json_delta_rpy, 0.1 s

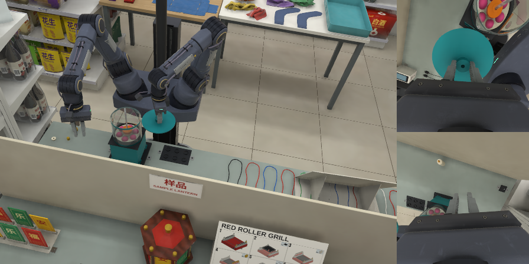R 561 -200 383, 19 7 -98, 34 -94 0, 20. L 361 82 346, 1 0 -100, -91 -40 0, 31. Base. Camera 1426 352 1457, -68 -5 -74, -16 98 8

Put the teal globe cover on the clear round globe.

{"left": {"position": {"x": -4.1, "y": -17.6, "z": 15.5}, "rotation": {"roll": -0.1, "pitch": 0.2, "yaw": 2.2}, "grip": 0.00}}
